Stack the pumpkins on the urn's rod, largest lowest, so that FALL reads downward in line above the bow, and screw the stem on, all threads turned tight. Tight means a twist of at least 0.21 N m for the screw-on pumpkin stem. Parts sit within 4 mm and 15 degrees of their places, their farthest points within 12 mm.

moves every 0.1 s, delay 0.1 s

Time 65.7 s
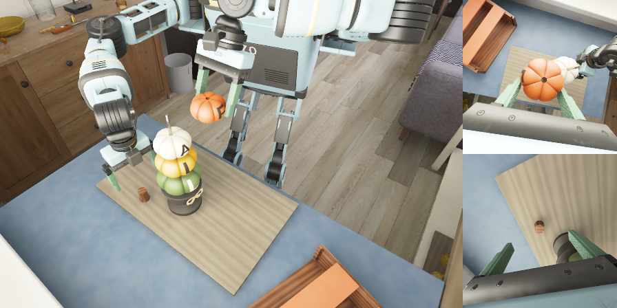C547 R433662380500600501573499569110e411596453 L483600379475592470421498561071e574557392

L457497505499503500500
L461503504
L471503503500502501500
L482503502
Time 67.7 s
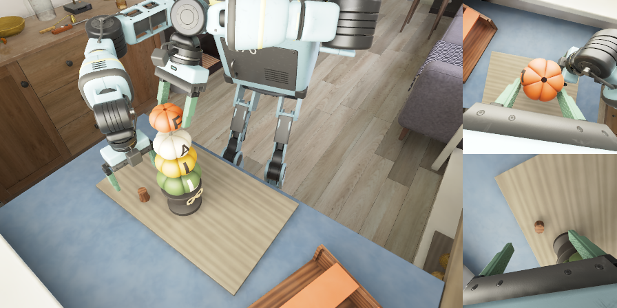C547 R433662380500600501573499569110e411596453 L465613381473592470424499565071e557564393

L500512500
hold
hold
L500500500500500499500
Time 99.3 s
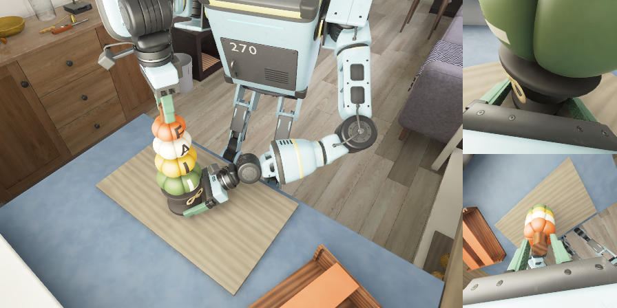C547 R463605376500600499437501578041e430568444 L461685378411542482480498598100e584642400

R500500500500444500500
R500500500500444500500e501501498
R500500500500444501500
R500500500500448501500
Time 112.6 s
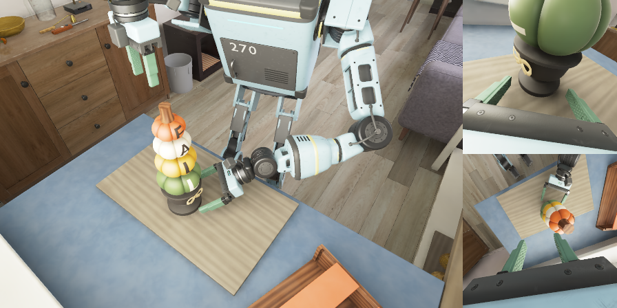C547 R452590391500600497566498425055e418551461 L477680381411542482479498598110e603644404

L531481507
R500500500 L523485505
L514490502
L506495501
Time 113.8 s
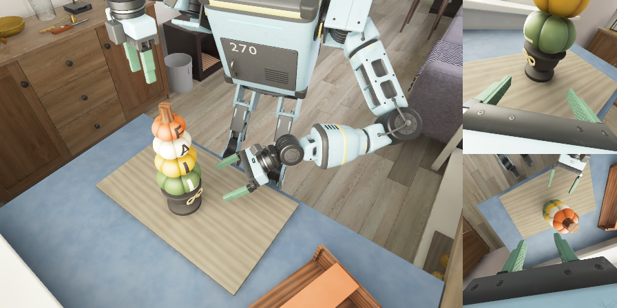C547 R451590392500600497566498425055e418551462 L490673384411542482479498598110e615640405

hold
hold
hold
hold
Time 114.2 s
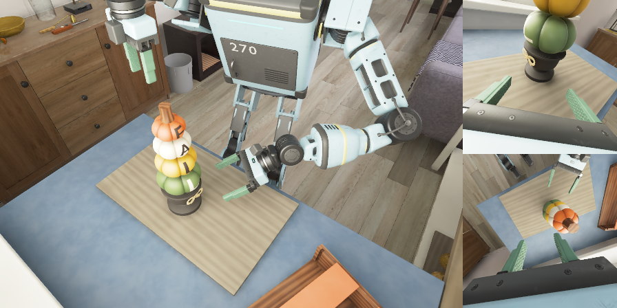C547 R451590392500600497566498425055e418551462 L490673384411542482479498598110e615640405

done
